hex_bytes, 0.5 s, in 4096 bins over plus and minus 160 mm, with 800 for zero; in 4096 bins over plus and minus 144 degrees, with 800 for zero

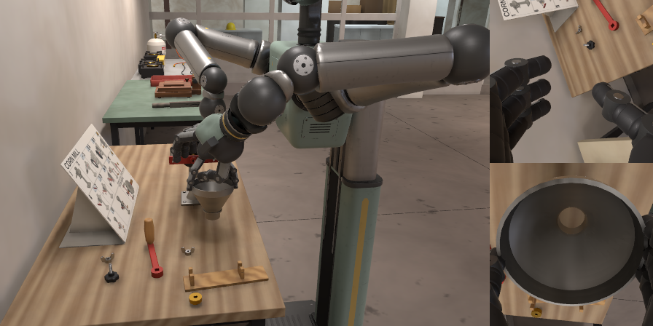R -95 527 1200, -2 100 -2, 94 3 34, 122, tips 0 -70 146, 23 65 147, 0 70 147, -23 66 147. L -97 305 792, -54 66 53, 60 74 -31, 38, tips 0 29 145, 23 -27 146, 0 -27 147, -23 -27 146. Base. Camera 696, 0 36 93, 100 -1 0

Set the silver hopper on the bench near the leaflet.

9AB5973398767BE86624E800800800800800800800800800800800800800800800800800800B2E800800800800800800800800800800800800800800800
